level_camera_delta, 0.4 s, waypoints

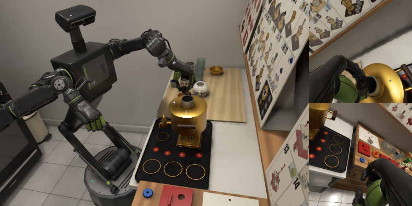R -301 571 689, 0 100 0, 83 0 -55, 8, tips 17 31 106, 18 64 108, 7 43 74, -10 41 66, -22 39 60. L 72 510 839, -1 100 1, -100 -1 1, 17, tips 15 -27 124, 24 -57 125, 6 -62 125, -11 -43 56, -22 -42 51. Base. Camera 827, -7 56 82, 99 12 0

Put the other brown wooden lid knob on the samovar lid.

R500500500500500500501t499500501i500500500m500500500r500500500l500500500 L499537445500498499485t501484495i498506498m500510496r500500500l501501501 B500500500
